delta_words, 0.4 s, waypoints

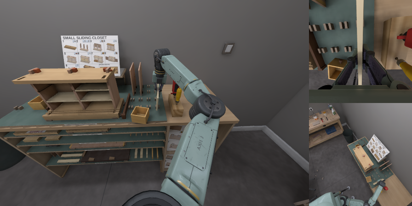R 23 375 610, -7 99 8, 100 7 -3, 8. Base. Camera 510, 0 60 80, 100 0 0

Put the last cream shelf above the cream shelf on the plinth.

R right 14 up 56 near 108 tipaway 13 cw 15 tipleft 17 close 8
